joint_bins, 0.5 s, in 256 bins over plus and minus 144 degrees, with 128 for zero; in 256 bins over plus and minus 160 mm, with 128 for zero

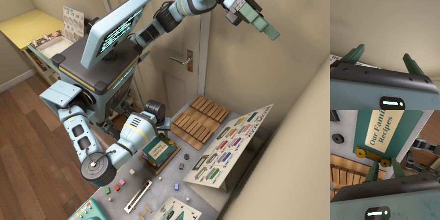R joints 113 34 -88 120 -95 91 156, 416 -113 65, 0 0 -100, -94 -33 0, 36. L joints 155 2 -92 30 113 -50 32, 735 4 586, 77 -54 -34, -32 -78 54, 110. Torso joints 376. Base. Camera 711 -472 811, -36 53 -77, 89 44 -12

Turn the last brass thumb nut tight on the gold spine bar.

129 129 127 128 129 127 75 84 128 128 128 128 128 128 128 255 129 128 128 128
